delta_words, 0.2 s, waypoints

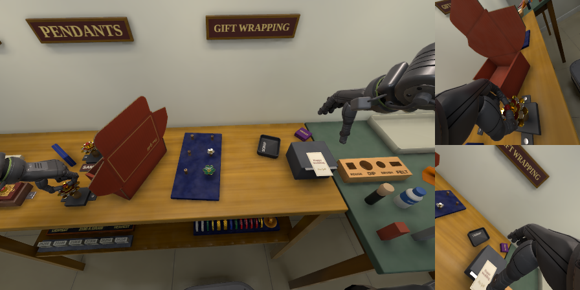R 275 308 332, 0 100 0, -9 0 100, 81, tips 13 -10 103, 18 89 104, 3 90 105, -11 90 102, -24 88 86. L -442 496 268, -1 100 -1, -79 -1 -61, 4, tips 15 -28 89, 15 -50 92, 5 -38 53, -8 -35 48, -18 -35 43. Base. Camera 565, 0 76 65, 100 0 0

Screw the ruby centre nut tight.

R left 1 tipaway 0 L right 1 up 2 away 1 cw 33 tipright 1 close 4t500494497i501510495m500500500r500500500l500500500 B500500500
